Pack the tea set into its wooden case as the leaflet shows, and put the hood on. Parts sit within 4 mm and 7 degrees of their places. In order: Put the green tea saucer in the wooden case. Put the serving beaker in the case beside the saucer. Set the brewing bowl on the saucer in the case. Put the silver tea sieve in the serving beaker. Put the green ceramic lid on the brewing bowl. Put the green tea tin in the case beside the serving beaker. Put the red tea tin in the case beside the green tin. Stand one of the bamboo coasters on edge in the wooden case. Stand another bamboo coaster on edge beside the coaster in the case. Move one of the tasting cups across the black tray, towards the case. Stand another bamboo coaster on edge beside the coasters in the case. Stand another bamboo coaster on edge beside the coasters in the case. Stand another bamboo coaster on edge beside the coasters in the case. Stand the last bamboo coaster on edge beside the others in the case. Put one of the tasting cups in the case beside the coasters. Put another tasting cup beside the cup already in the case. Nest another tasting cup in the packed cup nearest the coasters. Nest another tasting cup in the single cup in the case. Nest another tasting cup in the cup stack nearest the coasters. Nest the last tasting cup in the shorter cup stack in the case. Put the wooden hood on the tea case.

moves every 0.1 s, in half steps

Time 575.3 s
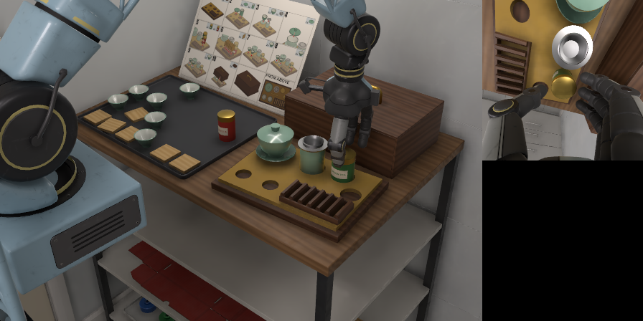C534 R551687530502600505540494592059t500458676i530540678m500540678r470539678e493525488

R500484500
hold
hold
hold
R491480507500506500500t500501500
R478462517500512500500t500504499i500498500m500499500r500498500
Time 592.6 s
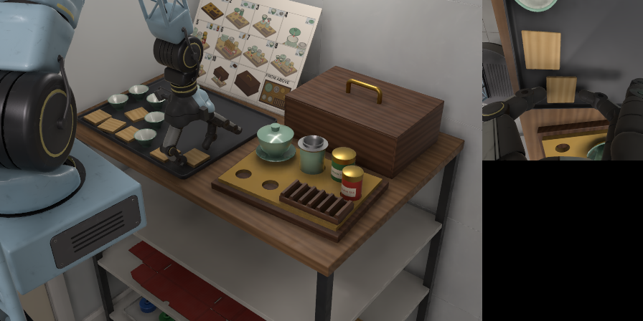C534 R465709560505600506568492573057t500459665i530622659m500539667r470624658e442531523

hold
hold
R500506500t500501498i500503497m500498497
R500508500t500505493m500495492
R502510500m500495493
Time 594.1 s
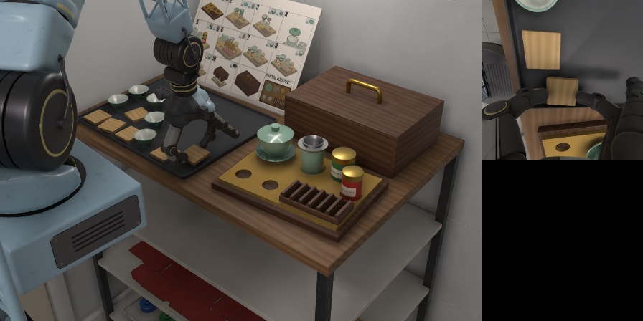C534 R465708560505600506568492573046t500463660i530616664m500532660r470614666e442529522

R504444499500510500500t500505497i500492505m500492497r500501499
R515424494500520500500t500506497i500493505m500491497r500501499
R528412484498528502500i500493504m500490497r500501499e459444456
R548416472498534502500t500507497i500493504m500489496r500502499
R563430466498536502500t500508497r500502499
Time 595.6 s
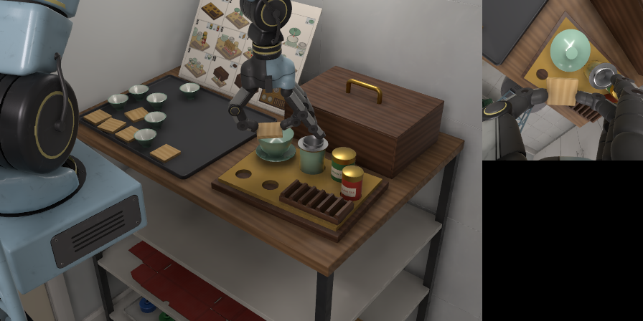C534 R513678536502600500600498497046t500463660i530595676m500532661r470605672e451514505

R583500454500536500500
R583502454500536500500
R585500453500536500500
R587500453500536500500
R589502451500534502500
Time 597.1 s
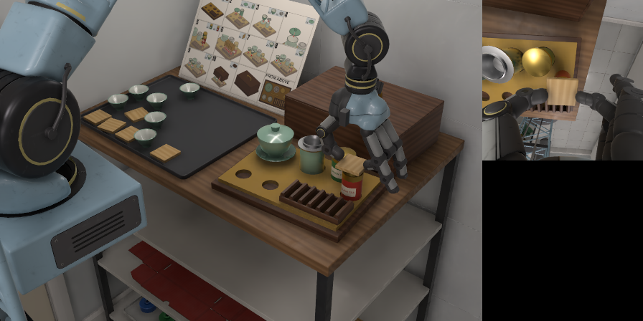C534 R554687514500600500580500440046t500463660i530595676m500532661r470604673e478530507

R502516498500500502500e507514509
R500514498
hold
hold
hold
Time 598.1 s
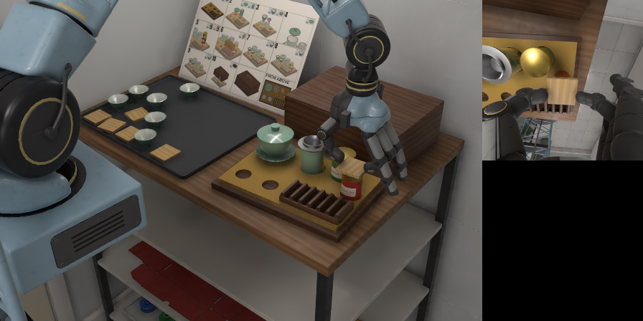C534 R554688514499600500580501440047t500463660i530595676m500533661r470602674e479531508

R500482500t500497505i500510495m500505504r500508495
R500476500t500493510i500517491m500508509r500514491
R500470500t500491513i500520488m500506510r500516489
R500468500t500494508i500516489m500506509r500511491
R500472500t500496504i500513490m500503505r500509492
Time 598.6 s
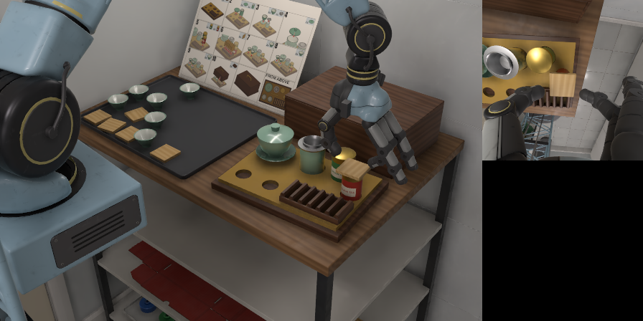C534 R554681514499600500580501440065t500454672i530614665m500542671r470618663e476528506

R500482500t500500499i500510492
Rt500497500
Rt500502498r500502498
hold
hold
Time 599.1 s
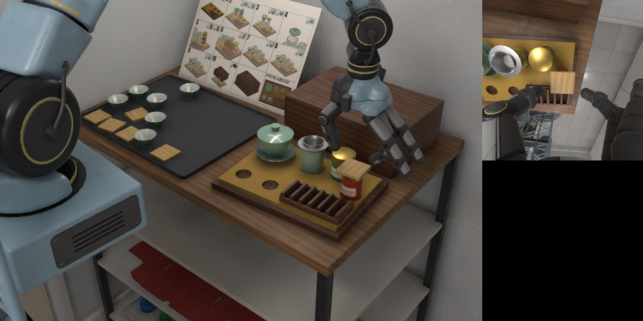C534 R554679514499600500580501440068t500453672i530624658m500544674r470624657e475526506

Rt500495503i500496504m500506503r500496504
Rt500478507i500485511m500518506r500485512
Rt500467507i500477516m500530506r500474518
Rt500461501i500476515m500538502r500475516
Rt500471498i500480511r500479511
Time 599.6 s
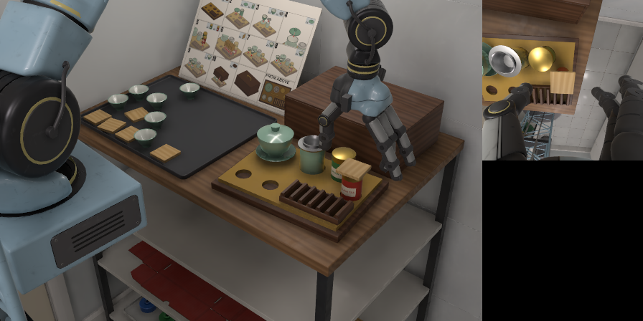C534 R554679514499600500580501440128t500423679i530603672m500575681r470602673e475526506

Rt500485497i500487506m500516497r500488505
Rt500494498r500494502
Rm500502499
Rt500500499i500498500m500499500r500498500
R500498500504492497500t500504499i500495500m500495500r500495500
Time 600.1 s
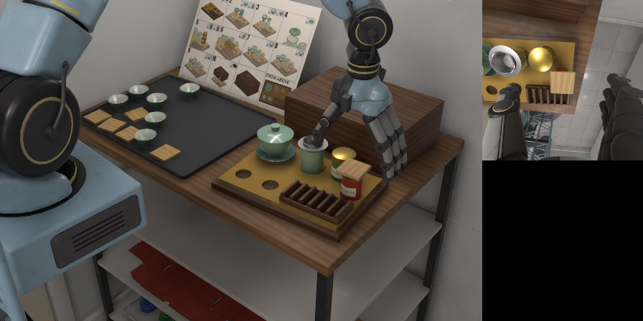C534 R554679514499600500580501440152t500408676i530590678m500590678r470590678e475526506

R500494498509486493500t500508500i500492500m500492500r500492500
R501490496513480492500t500509500i500490500m500490500r500491500
R501490494515476492500t500510499i500490499m500490499r500490499
R503492494517474490500t500509499i500490499m500490499r500490499
R503494494519474490500t500507500i500490500m500490500r500490500
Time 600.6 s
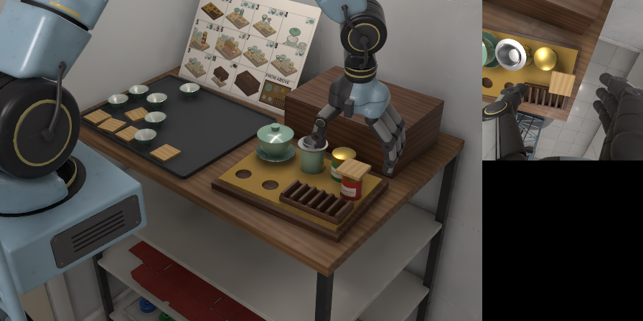C534 R555678513505599512590500456129t500422676i530575678m500574678r470575678e479519494

R503494492519474492500t500506500i500490500m500490500r500490500
R505494493519474494500t500506500i500489500m500489500r500489500
R505496493521474495500t500507499i500488500m500488500r500488500
R507498491521474495500t500508499i500488500m500488500r500488500
R507498491521474497500t500509499i500489500m500489500r500489500e548498424
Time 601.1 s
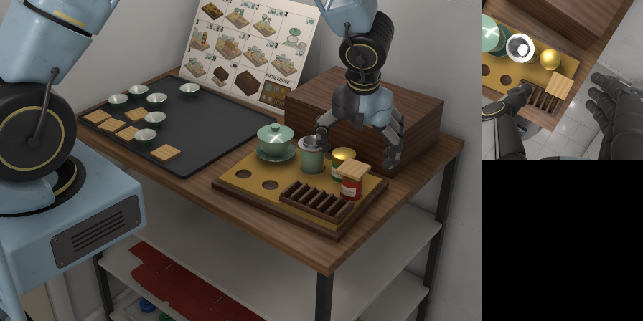C534 R556676512506595530598500479103t500431676i530558678m500558678r470558678e491514473

R507500493520474499500t500509500i500489500m500489500r500489500e548506430
R507504495520474499500t500510500i500489500m500490500r500489500e549512432
R507504493522474499500t500510500i500495500m500495500r500495500
R507504493522472501500t500511500i500496500m500496500r500496500
R505506493522472501500t500510500
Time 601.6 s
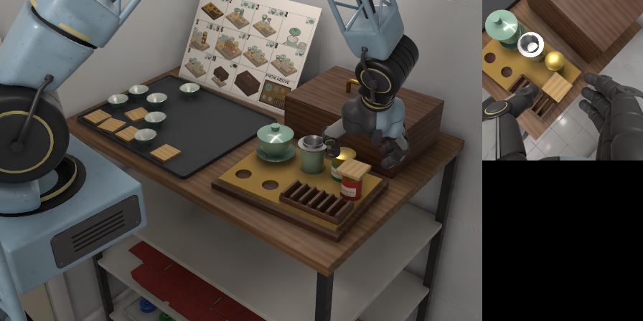C534 R558677511498588547600500503078t500445676i530546678m500546678r470546678e502516457

R505508495522474503500t500501500i500499500m500499500r500499500
R504508497522474503500t500505500i500495500m500495500r500495500
R504510497522474505500t500501500i500499500m500499500r500499500
R504510497521474507500t500505500
R504510499521474507500t500505500i500499500m500499500r500499500e543546479
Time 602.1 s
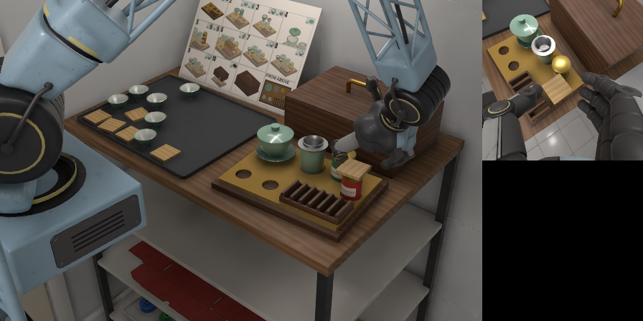C534 R558678510485579559597500525070t500450676i530543678m500543678r470543678e514525446

R504510499519472507500t500511499i500495499m500495499r500495499e543550483
R504510499519472509500t500502500i500501500m500501500r500501500e543552483
R504510499519474511500
R504510499519474511500
R504510499519474511500
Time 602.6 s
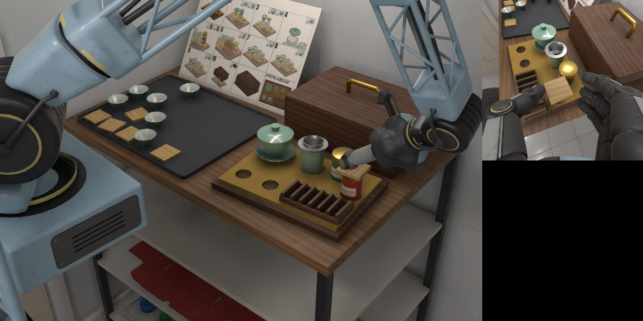C534 R559681510462565565587501550065t500455676i530543678m500543678r470543678e525539443

R504510501517474510500
R502512500517476510500
R502512500515478512500
R502512498513480512500
R502510502511482510500
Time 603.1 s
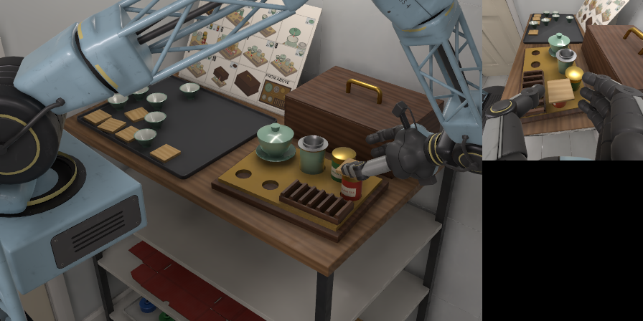C534 R560683510442552563574501567066t500454676i530544678m500544678r470544678e534554442

R502512502507486507500
hold
R500504500502498500500
hold
hold
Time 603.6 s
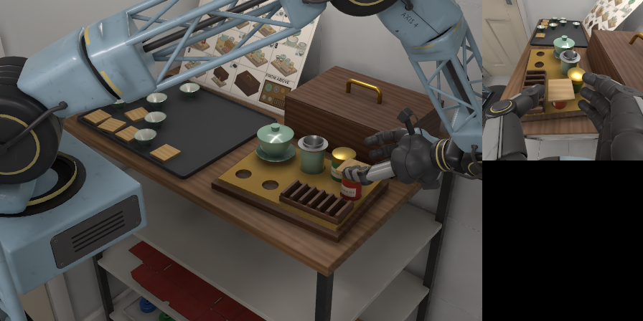C534 R560685510437548561569500572066t500454676i530544678m500544678r470544678e536560442

R498510502
R496520499
R498526500500500502500
R500524500
R500514500
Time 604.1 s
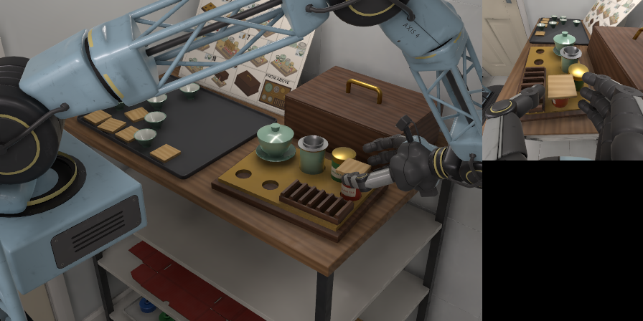C534 R559689510436548561569501572066t500454676i530544678m500544678r470544678e537564442

hold
hold
Rt500502500i500498500m500498500r500498500
Rt500505500i500495500m500495500r500495500
Rt500509500i500491500m500492500r500491500
Rt500505500i500495500m500495500r500495500
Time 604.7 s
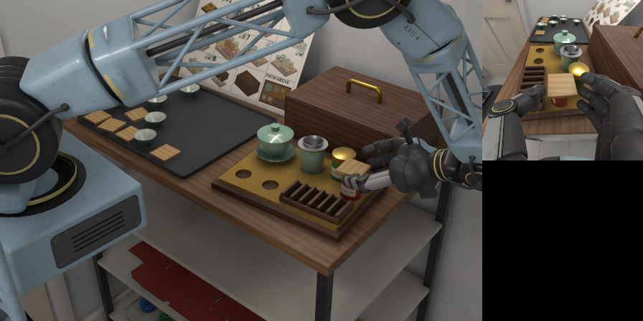C534 R559690510437548561569501572059t500458676i530540678m500540678r470540678e538564442

Rt500505500i500495500m500495500r500495500
Rt500501500i500499500m500499500r500499500
Rt500505499i500498500m500498500r500498500
Rt500509498i500496499m500495499r500496499
Rt500512498i500495499m500494499r500495499
Rt500510498m500493499
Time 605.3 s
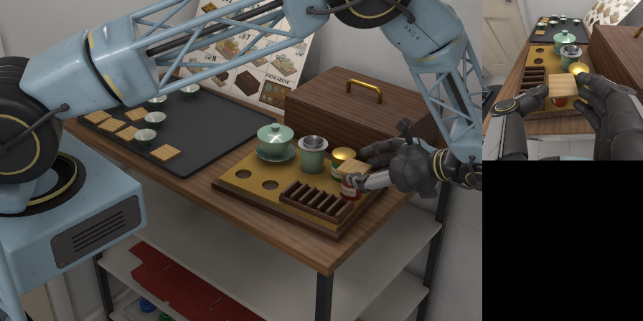C534 R559690510437548561569501572052t500463675i530534678m500539678r470534678e538564442

Rt500510498i500495499m500489498r500496499
R500498500m500487498r500496500
R500494500498500498500
R498482500495500493500t500507498i500499500m500490498r500499500
R498470502487500488500t500506499i500501501m500490499r500501500
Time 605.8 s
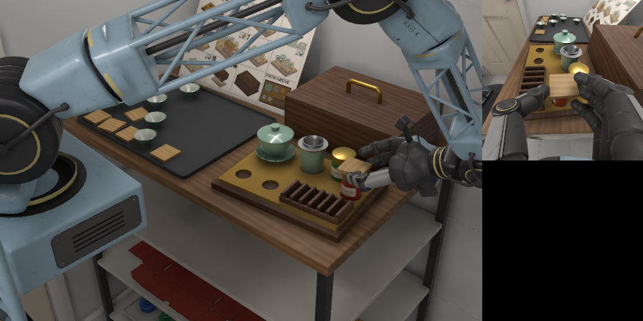C534 R559688510437550560569500572052t500465675i530528677m500540678r470528677e537562442

R498464502478500483500t500505499m500491499
R498466502472498480500t500504500i500502501
R496470499469498478500t500503500i500501500m500492499r500502501
R496472499467498477500e441422565
R494474499464498479500i500501500
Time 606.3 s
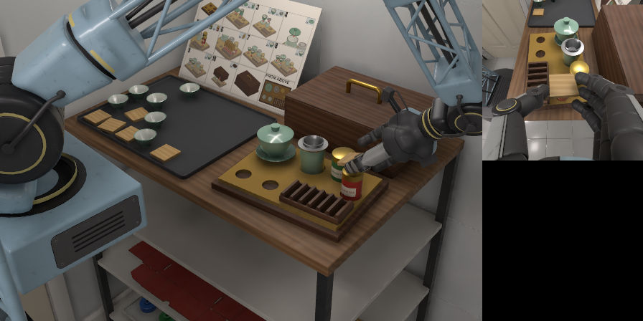C534 R559681509448572545570505572052t500464676i530530678m500539679r470531678e524542453

R494476501464498479500r500501500
R492478499464496479500t500503499i500501500
R492478497464496479500m500493499
R490480499464494479500
R490482499464494479500t500505499m500492499
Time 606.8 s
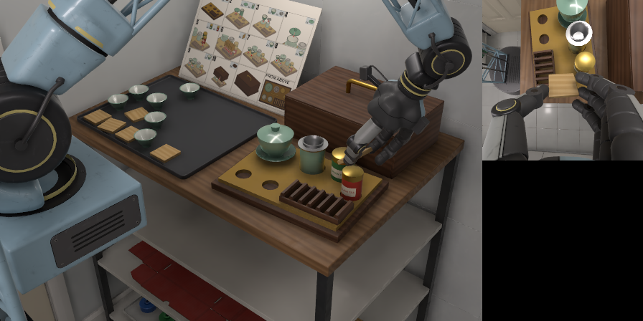C534 R557676509463591519570514570053t500463676i530531678m500539679r470531678e508528469

R488484496466492479500t500506499i500499500r500499500
R485486494466492479500m500491499
R483488490467492477500
R479490489469490474500
R476492487471488472500m500493499
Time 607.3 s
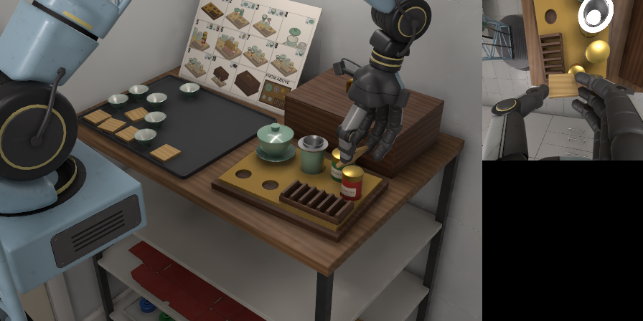C534 R554672506482598491568519570052t500463676i530530678m500539679r470531678e491521485

R472496482476488469500t500505499
R471502478484488466500i500501500r500501500
R469508476491488464500t500504499
R469516476499488464500
R471524478505490462500
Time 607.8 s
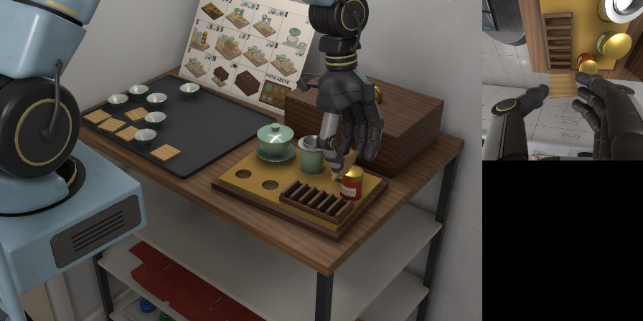C534 R547674500513597481565506575052t500463676i530531678m500539679r470531678e471514494

R476530481509492463500t500505499m500492498
R480536483511494463500t500506499i500499500m500491498r500499500
R485542490507498465500
R489542494502500466500
R494538499497500473500
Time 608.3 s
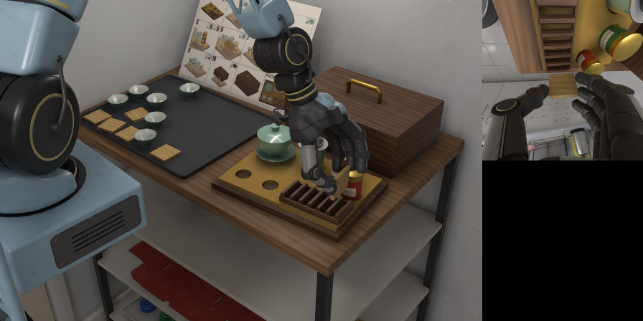C534 R544683497543590489560480577052t500463676i530531678m500538679r470531678e458519508

R498530498496498483500m500493499
R501520496
R500508498498500498500
Rt500505499
hold
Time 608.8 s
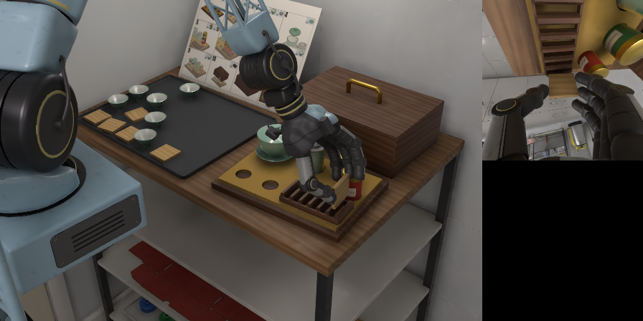C534 R543687497549586488559477578052t500463676i530530678m500538679r470531678e453527517

Ri500501500r500501500
R500506498500500498500
R498512498
R496516499
R498518498m500492498r500499500
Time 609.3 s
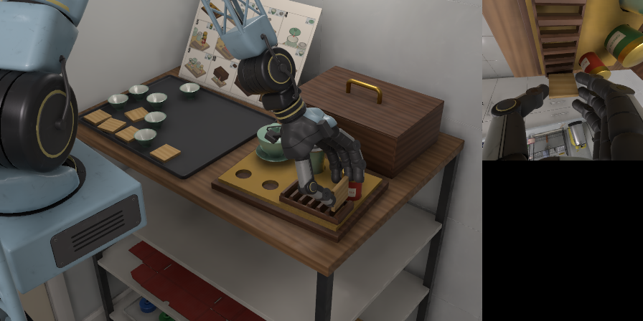C534 R543689496550586488558477578052t500463676i530531678m500538679r470531678e453529519

R498520498
R498520498i500499500m500491498
R498518500498500502500t500506499
R502516502496500503500
R502510502496500503500m500492499
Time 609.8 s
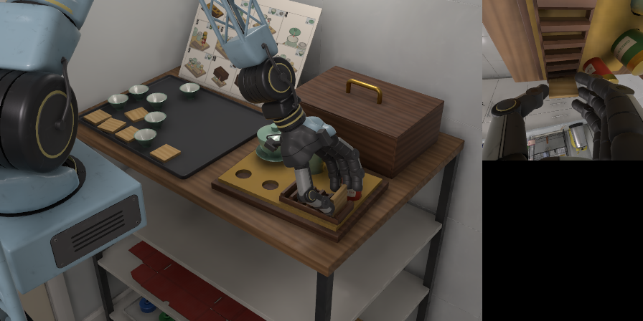C534 R543694496549586486559479578052t500463676i530531678m500538678r470531678e455533522

hold
hold
Rt500504499m500494499
Rt500501500m500498500
Rt500499500m500501500
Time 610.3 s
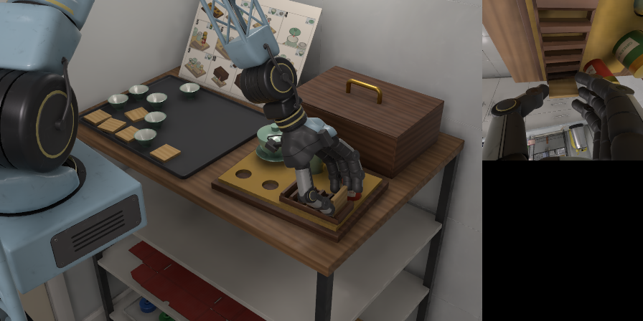C534 R543694496549586486559480578053t500463676i530530678m500539679r470531678e455534522

R498500498i500501500r500501500
Rt500499500i500502500r500502500
Rt500499500m500501500
Rt500496500i500504500m500503500r500504500
Rt500493500i500509500m500506499r500509500
Rt500495500
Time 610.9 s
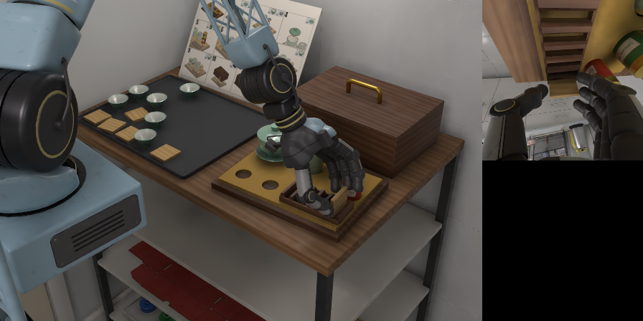C534 R543694496549586486559480578058t500460676i530534678m500542679r470534678e455534522

Rm500503500r500506500
R500496498i500503500m500499500
R500490498
R500478500m500497500
R498466500m500497500
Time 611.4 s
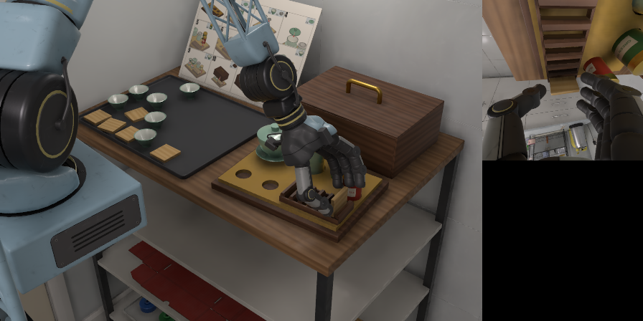C534 R543692496549586486559480578065t500457676i530541678m500544678r470541678e454532521

R498466500m500497500
R500472498
R502484500
hold
hold
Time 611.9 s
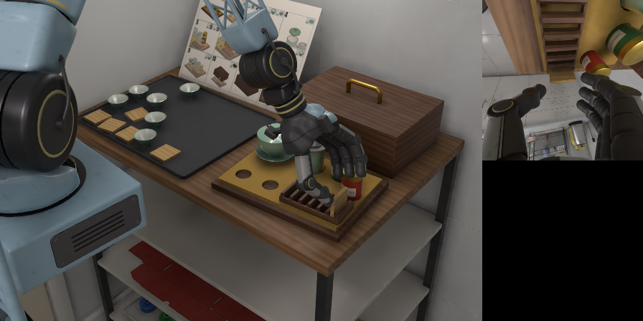C534 R543686496549586486559480578062t500457676i530541678m500542678r470541678e451527518

hold
Rt500497501i500505501m500502501r500505501
Rt500487504i500522503m500514503r500522502
Rt500468504i500547500m500528503r500549499
Rt500457500i500566486m500541500r500566486
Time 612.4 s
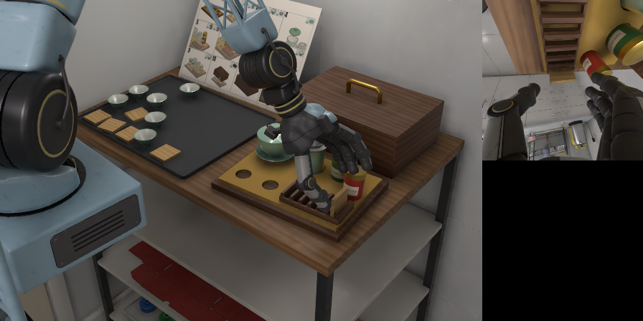C534 R543686496549586486559480578101t500437681i530574681m500562682r470576680e451527518

Rt500464497i500556482m500531498r500558478
Ri500535481m500521496r500529486
Rt500490496i500518487r500514490
Rt500496498i500510492r500508493
hold
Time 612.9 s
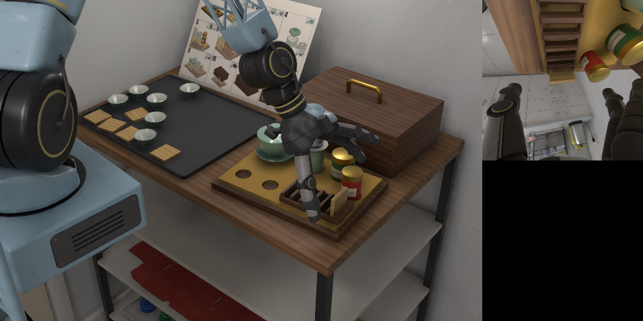C534 R543686496549586486559480578152t500409677i530623658m500589678r470620660e451527518

R493496505500500502500t500502499m500497500
R482488514501500506500t500506500m500493500r500502499
R466484526503500510500t500509500m500490500
R455486532504502515500t500510500m500490500
R448492542506502517500t500510499m500490499
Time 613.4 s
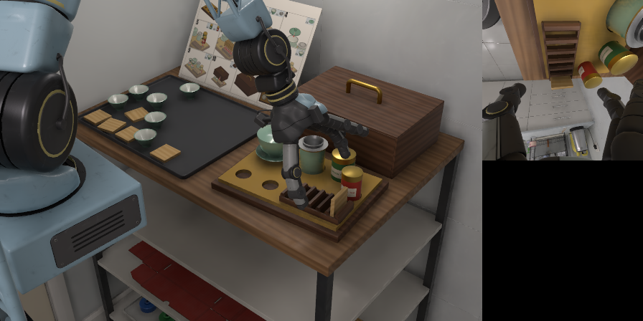C534 R535683502542590487561483578135t500419677i530624657m500577679r470625657e449521514

R443494547507502521500t500508499m500490499
R439496548507502523500t500507499m500490499
R439496548507502523500t500506500m500490500
R437500548507502523500t500507500m500489500
R437500550509502523500t500508500m500489500
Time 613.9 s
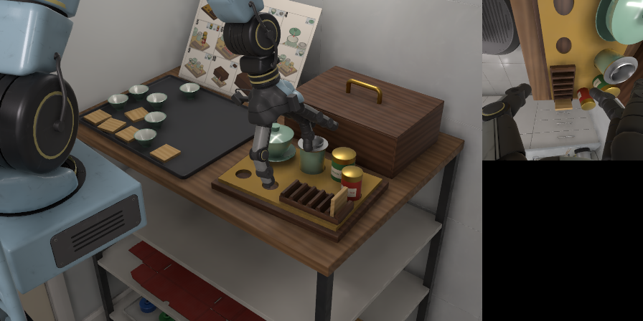C534 R518683514524597492564491576109t500429676i530625657m500561678r470625657e451513504

R439498550509502523500t500509500m500489500
R439498548509502523500t500509500m500489500e529486467
R437500550509502523500t500509500m500488497e524490473
R437500550507502521500t500509500m500488492e521494481
R437500548508502517500t500509500e514496488
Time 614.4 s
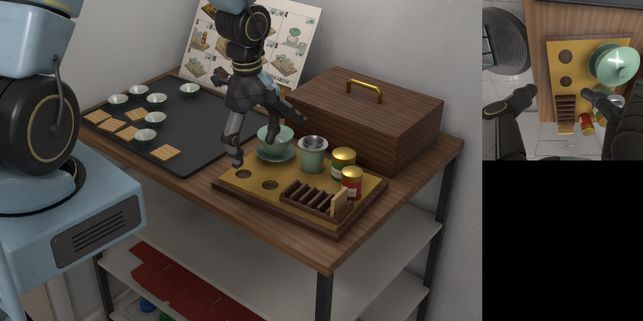C534 R501683527506600498567498574078t500441676i530625657m500542672r470625657e456510498

R437500550506502515500t500509500m500495493e505498495
R435500550505502511500t500509499e491500505
R437500550t500510495
R435500550t500511490
R435500550t500503500i500499500m500497499r500499500
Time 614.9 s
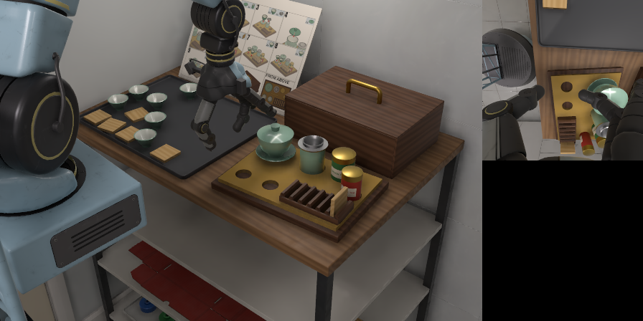C534 R484683540500600500568500574060t500456670i530624657m500539667r470625657e450510500

R435500550t500504503i500497503m500491498r500497503
R435502550t500501496i500501499m500501500r500501499
R435504550t500503497i500501500m500499500r500501500
R435506550t500500496i500501499m500505501r500501499
R437510550t500500496
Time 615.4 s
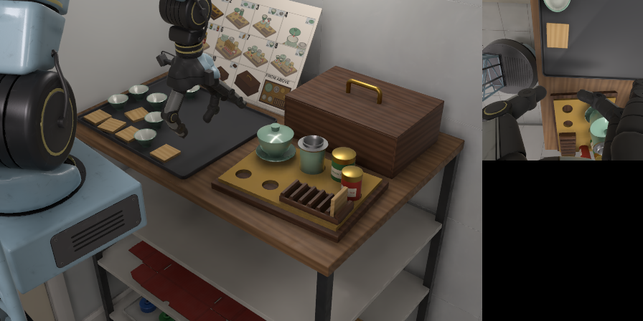C534 R467684553500600500568500574056t500458669i530624658m500537667r470624658e438512506

R437514548
R439524546
R444534545
R451546538
R460552531
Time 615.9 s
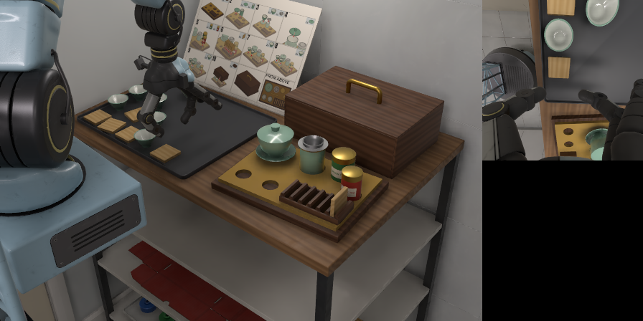C534 R452692564500600499568500574057t500458666i530625657m500539667r470625657e429519515

R469554522
R480552517
R489548509
R495540505
R498526500
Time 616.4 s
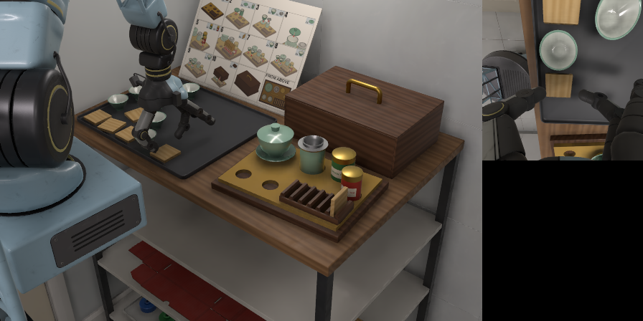C534 R448705567500600500568500574057t500458666i530625657m500539667r470625657e428529524

R500510500
hold
hold
hold
R500508498500500502500
R500516498
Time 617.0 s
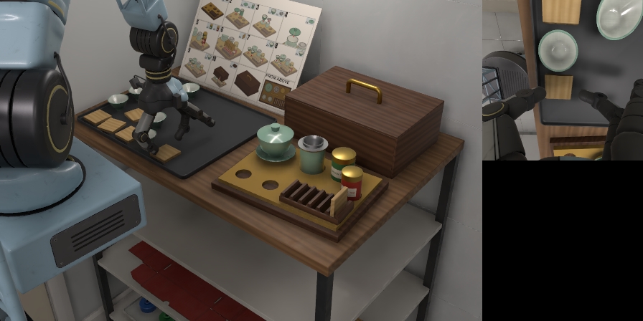C534 R448706567500600500568500574057t500458666i530625657m500539667r470625657e429530525

R500518500
R500514502
R507506507
R514502514
R518500518
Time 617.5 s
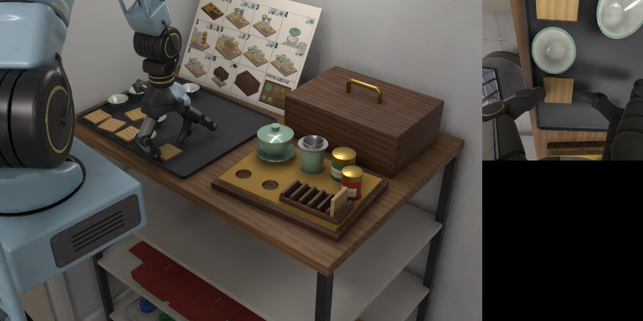C534 R449709569499600500568501574057t500458666i530625657m500539667r470625657e431533527

R518500518
R518500518
R518500518
R518500518
R518498518
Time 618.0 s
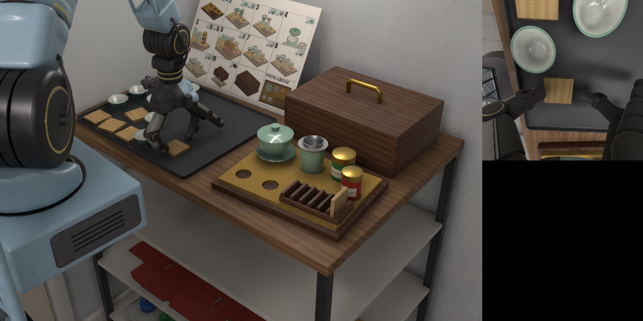C534 R453709573499600500568501574057t500458666i530625657m500539667r470625657e433535528

R513498512
R504500503502500498500
R495498493507500493500
R489496489511500489500
R491502491509500491500
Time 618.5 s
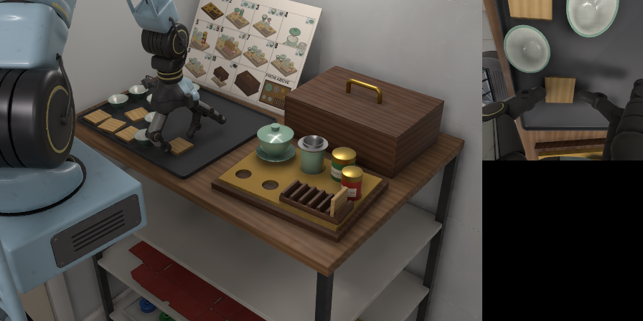C534 R454709574503600504567495574057t500458665i530625657m500539667r470625657e431534528

R497510496
hold
R500504500
hold
hold
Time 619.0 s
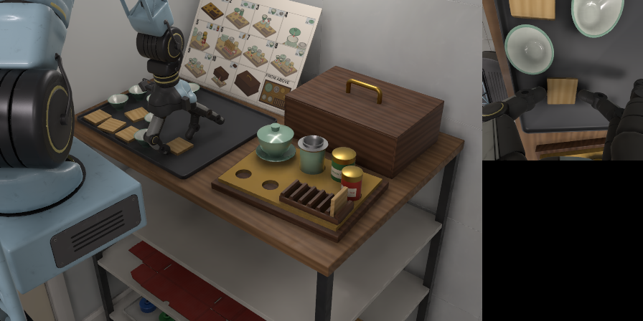C534 R453710574504600505567493574057t500459665i530625657m500539667r470625657e430534528

R500506500t500501498m500499497
R500508500t500504493m500496493
R502510500m500495493
R502508502t500503496m500495496
R500504500t500502498m500496499
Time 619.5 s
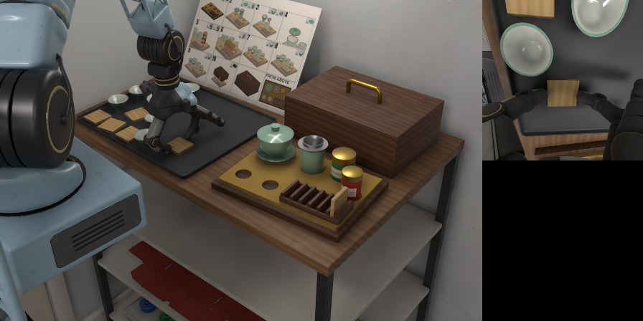C534 R454711574505600506567493573048t500463658i530625657m500534660r470625657e430536529

Rt500500503m500499500
Rt500500505i500497503m500496498r500497503
R500498500i500495504r500495504
R500494500t500503500i500495504m500494498r500495505
R500490500t500504498i500495504m500493498r500495504
